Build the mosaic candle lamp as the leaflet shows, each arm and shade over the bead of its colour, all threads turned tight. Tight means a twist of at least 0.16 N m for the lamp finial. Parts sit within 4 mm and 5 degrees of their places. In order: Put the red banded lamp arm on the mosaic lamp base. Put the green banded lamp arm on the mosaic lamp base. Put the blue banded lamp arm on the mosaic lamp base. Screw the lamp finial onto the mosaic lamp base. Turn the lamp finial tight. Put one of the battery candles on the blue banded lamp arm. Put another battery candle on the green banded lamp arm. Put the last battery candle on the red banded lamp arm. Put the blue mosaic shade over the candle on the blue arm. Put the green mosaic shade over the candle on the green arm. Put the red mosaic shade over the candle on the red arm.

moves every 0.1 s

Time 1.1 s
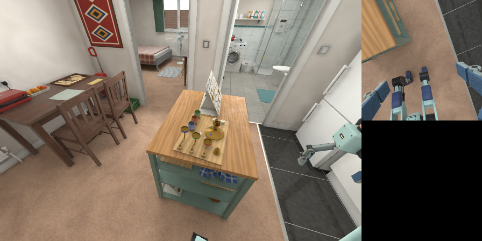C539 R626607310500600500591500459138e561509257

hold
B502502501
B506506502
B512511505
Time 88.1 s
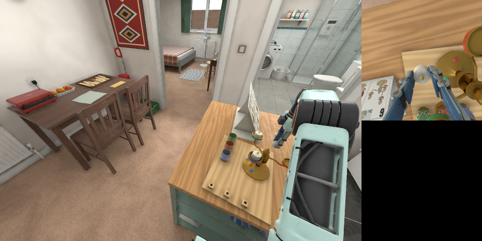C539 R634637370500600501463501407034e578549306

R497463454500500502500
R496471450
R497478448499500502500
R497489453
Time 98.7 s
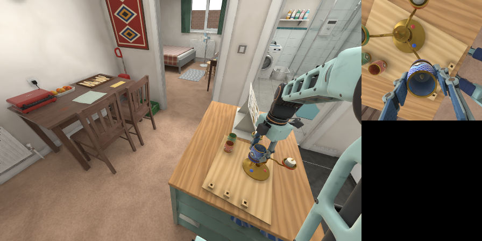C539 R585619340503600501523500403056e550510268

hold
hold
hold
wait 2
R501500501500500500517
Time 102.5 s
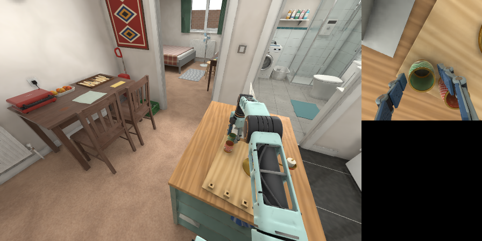C539 R587662405500600500526500404073e562572323

R500516500
R500509500
hold
R500500500
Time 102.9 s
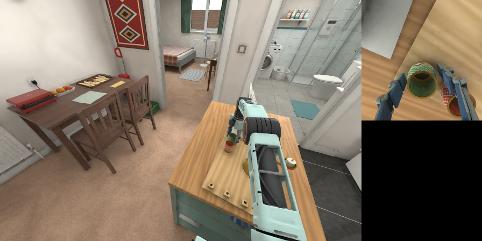C539 R587667405500600500526500403073e562574323

R500499500500500500478
hold
hold
hold
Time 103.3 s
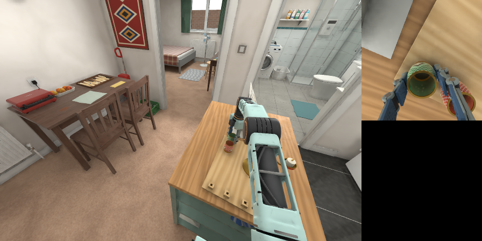C539 R587667405500600500526500403056e562574323

hold
hold
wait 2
R500488500
R500474500
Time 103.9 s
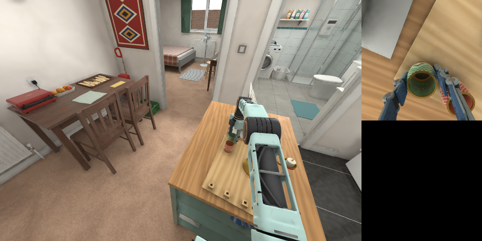C539 R587666404500600500526500403056e562573323

R500457500
R500448500
R502443498
R505444494
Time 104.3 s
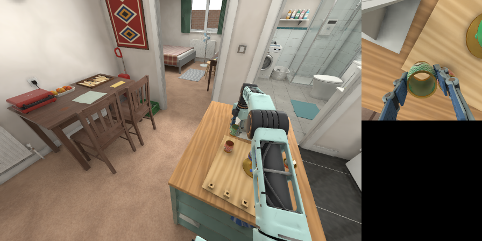C539 R588644404500600500526500404056e562564320

R510445488
R515449481
R522454475498501500500
R526459469
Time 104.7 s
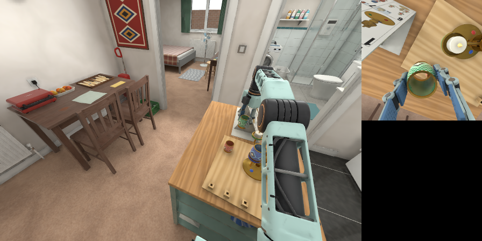C539 R594621397500600500526500403056e564552314

R528467465498500501500
R529473464
R525494471498500500500
R517514480
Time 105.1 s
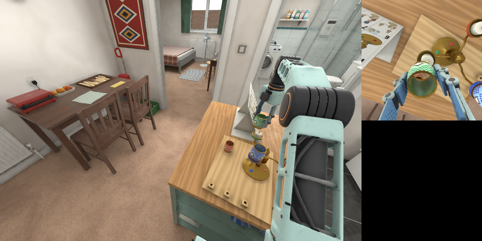C539 R606611383500600498526499403056e567540305

R508522491
R503517497
R500510500
hold
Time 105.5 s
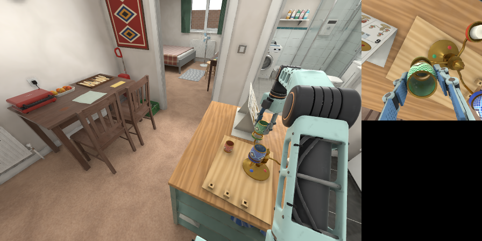C539 R608619380500600497526497403056e568540304

R500500500
hold
hold
hold
R500501500
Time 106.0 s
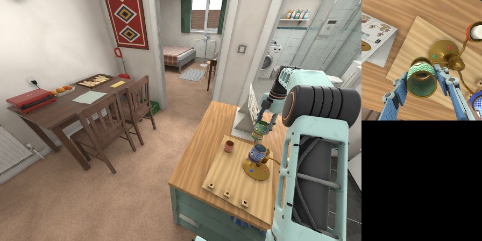C539 R608619380500600497526497403056e568540304

R500503501
R500505501499500499500
R500505501
R500506500
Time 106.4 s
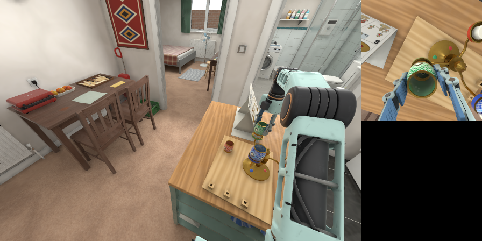C539 R608621380501600496526496404056e568541305

R500506499
R500506499
R499505500
R500505500
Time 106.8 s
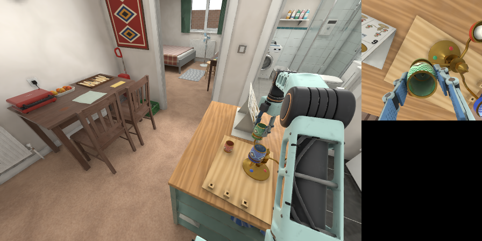C539 R608624380501600496526496404056e567541305

R500505500
R500506499
R500506499
R500504499
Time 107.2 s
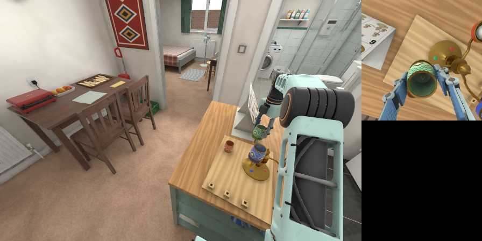C539 R608626380501600496526496403056e568541305

hold
hold
R500501499500500500517
hold
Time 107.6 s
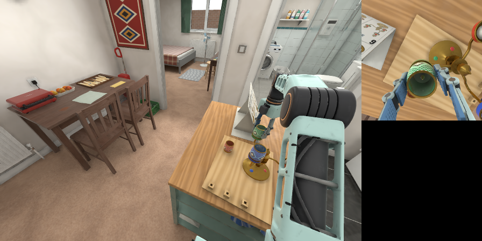C539 R608626380501600497526497403060e568541305

hold
hold
hold
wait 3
R500485500500500500497
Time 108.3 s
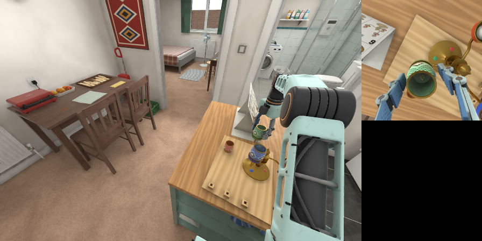C539 R608626380501600497526497404073e567541305

R498470501500500500497
R492457503
R482458505
R468487507501499501500
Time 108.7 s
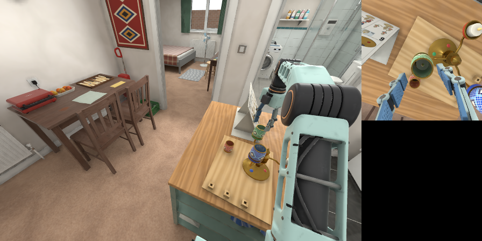C539 R604611381501600497526497403070e565538304

R456520510
R453541511501499500500
R457545510502499500500
R464550507
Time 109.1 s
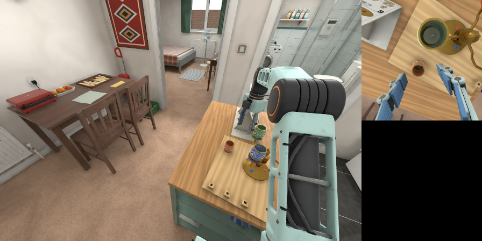C539 R585624385501600499528499404070e557536304

R473554506501499501500
R485552504
R493546501
R498535500
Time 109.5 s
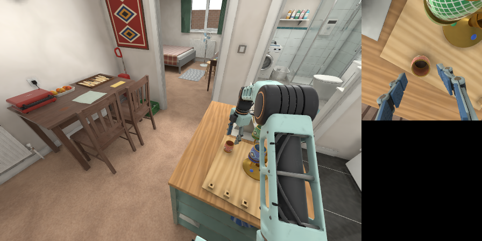C539 R577644387500600499528499404070e554542310

R500524500
R501511500
R500504499
R500500500
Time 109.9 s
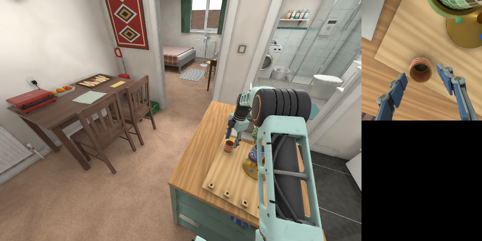C539 R577653387499600500528500404070e555544311

hold
R500501501
R500509501
R499517502
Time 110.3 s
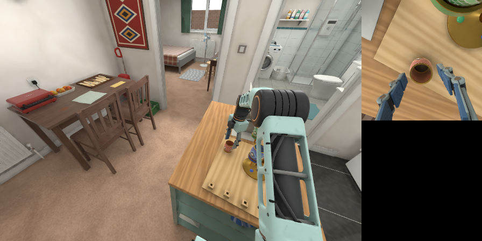C539 R577656387500600500528500404070e555545312

R499523501500500499500
R500523500
R500520500
R500516500
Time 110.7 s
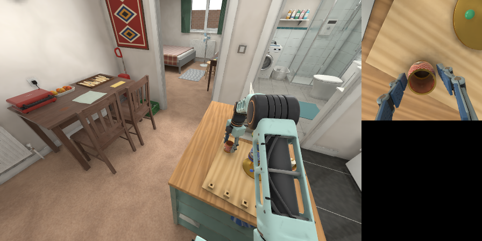C539 R577665388500600500528500404070e555550315

R500508500
hold
hold
R500500500500500500481
hold
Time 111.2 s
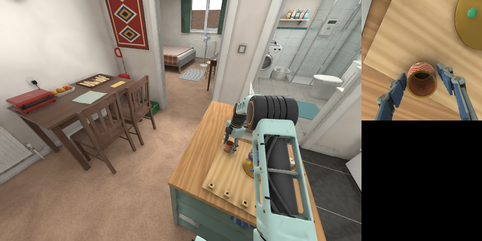C539 R577667387500600500528500404068e555551315

hold
hold
hold
hold
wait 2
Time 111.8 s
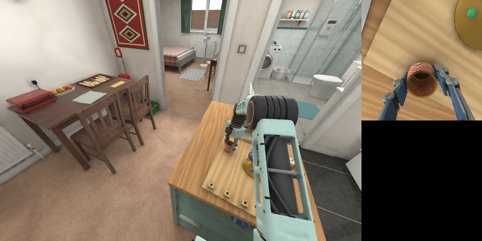C539 R577667387500600500528500404056e555551315

R500487500
R500472500
R500456500
R500447501
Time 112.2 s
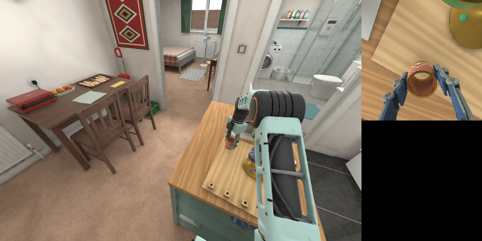C539 R577655387500600500528500404056e554545312

R500442501
R500440500
R502441498
R506441495500500501500
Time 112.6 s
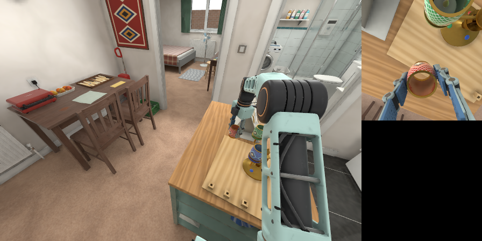C539 R577629387501600500528500404056e553536305

R514446488
R521450481
R530462474
R537473468500500501500
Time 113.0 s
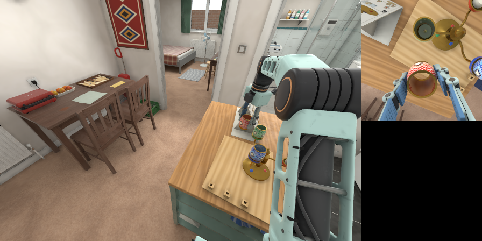C539 R586608379500600501529501404056e556528297

R543485463
R544494460
R544501461
R544505462500500501500
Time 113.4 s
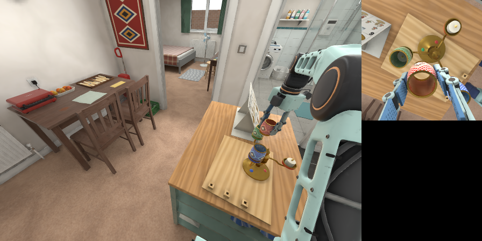C539 R603604365499600501529502404056e562522287

R545507461
R544508461
R541515464500500500500
R537523467
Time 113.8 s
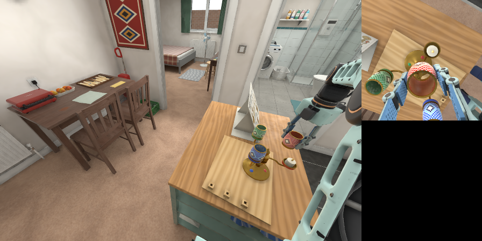C539 R625609346498600502529502404056e569520281

R524532479
R512536489
R504530496
R501520499
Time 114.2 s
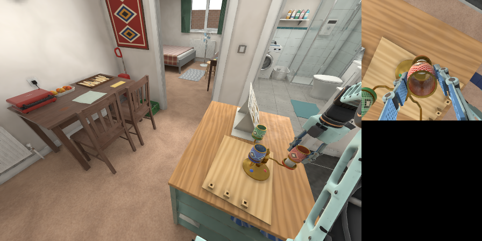C539 R632623340498600502529502404056e573523281

R500511500500500500500
hold
hold
hold
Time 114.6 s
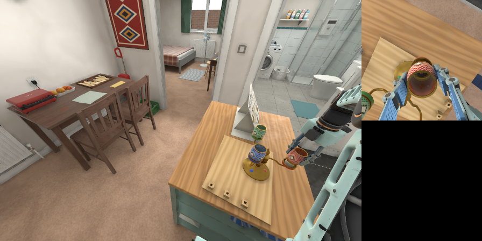C539 R632626340498600502529502404056e574523282

hold
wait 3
R499501500
R499503500499500499500
R500505500
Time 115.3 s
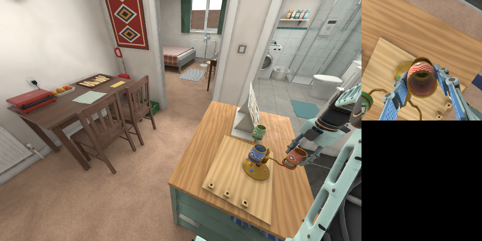C539 R632626340498600501529502404056e574524283

R500505500
R500505499
R500505499
R500505500
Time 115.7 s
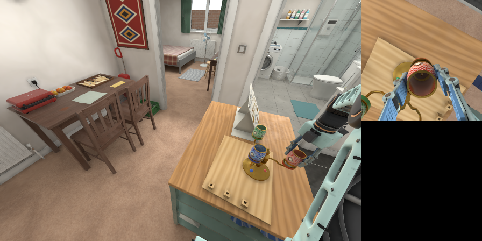C539 R632629340498600501529501404056e574524283

R500505500
R500505500
R500505500
R500505500
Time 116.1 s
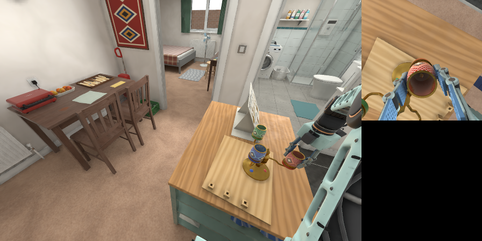C539 R632631340498600501529501404056e574525284

R499504500
R499504500
R499505501
R499504501
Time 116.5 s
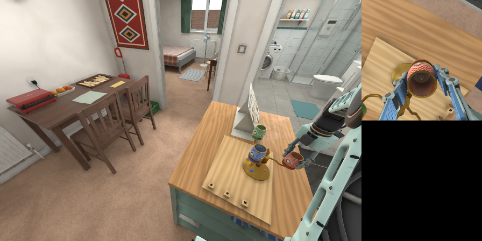C539 R631633340499600501529501404056e575525285

hold
R500500500
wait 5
R499500500500500500517
hold
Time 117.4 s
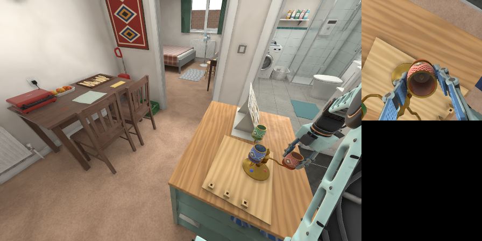C539 R631633340498600501529501404056e575525284

hold
hold
hold
hold
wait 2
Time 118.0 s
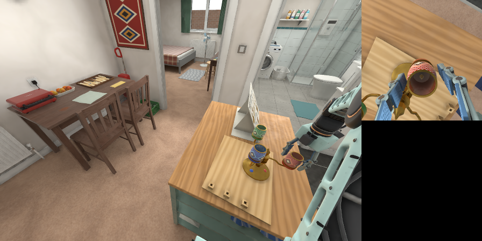C539 R631633340498600501529501404073e575525284

R500489500
R500477500
R500468500
R500465496
